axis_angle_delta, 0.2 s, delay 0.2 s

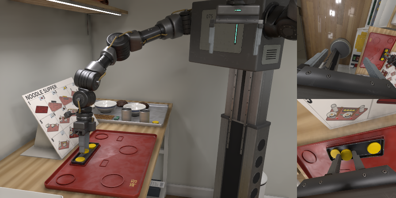R 643 -232 845, 9 10 -99, -69 -71 -13, 35. L 359 237 1274, 0 0 -100, 66 -75 0, 110. Base. Camera 979 697 1324, -56 -79 -26, -82 57 2

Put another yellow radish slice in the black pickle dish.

right position: 0.1 0.0 -1.5; rotation: -0.71 -0.64 -0.29 0.1; gripper: 4.2
left position: 0.0 0.0 0.0
base: 0.0 0.0 0.0
